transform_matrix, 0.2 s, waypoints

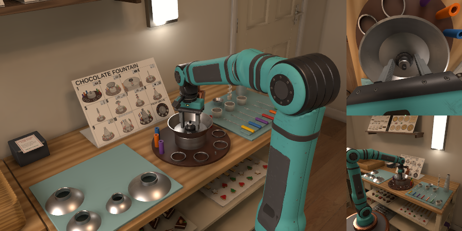R 509 -225 85, -1 -1 -100, 97 24 -1, 54. Camera -136 676 729, 56 -69 -47, -79 -61 -5
matrix: -0.237 0.971 -0.007 0.509 0.971 0.237 -0.005 -0.225 -0.003 -0.008 -1.000 0.085; gripper: 0.054

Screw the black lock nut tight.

matrix: -0.917 0.399 0.001 0.508 0.399 0.917 -0.002 -0.225 -0.002 -0.001 -1.000 0.085
